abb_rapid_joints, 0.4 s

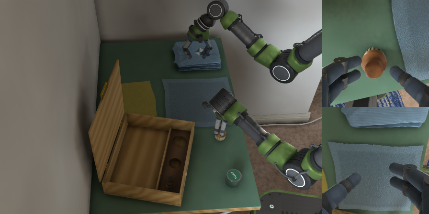R joints 26 22 96 28 -88 140, 593 -415 170, 0 0 -100, -94 -35 0, 41, tips 0 -30 146, 12 29 147, -12 29 147. L joints -36 14 89 34 -82 120, 450 -129 60, 0 0 -100, -13 -99 0, 41, tips 0 30 145, 12 -28 146, -12 -29 146. Torso joints 620. Base. Camera 469 928 1349, 14 -65 -75, -98 -19 -1
T_ROB_R: MoveAbsJ [26.2,21.7,96.4,28.0,-87.9,140.3], vmax, fine, tool0;
T_ROB_R: g_MoveTo 41.1;
T_ROB_R: Set_thumb [0.0,-29.7,145.8];
T_ROB_R: Set_index [11.5,28.6,146.7];
T_ROB_R: Set_middle [-11.5,28.6,146.7];
T_ROB_L: MoveAbsJ [-36.5,13.6,89.1,34.4,-81.7,120.5], vmax, fine, tool0;
T_ROB_L: g_MoveTo 41.4;
T_ROB_L: Set_thumb [0.0,30.0,145.4];
T_ROB_L: Set_index [11.5,-28.3,146.0];
T_ROB_L: Set_middle [-11.5,-28.9,146.3];
Set_torso [619.9];
Set_base [0.0,0.0,0.0];

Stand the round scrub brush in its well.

T_ROB_R: g_MoveTo 41.4;
T_ROB_R: Set_thumb [0.0,-29.6,145.8];
T_ROB_R: Set_index [11.5,28.9,146.7];
T_ROB_R: Set_middle [-11.5,28.9,146.7];
T_ROB_L: MoveAbsJ [-36.4,13.5,88.7,34.5,-81.3,120.2], vmax, fine, tool0;
T_ROB_L: g_MoveTo 36.0;
T_ROB_L: Set_thumb [0.0,24.9,145.4];
T_ROB_L: Set_index [11.5,-24.3,146.0];
T_ROB_L: Set_middle [-11.5,-24.9,146.3];
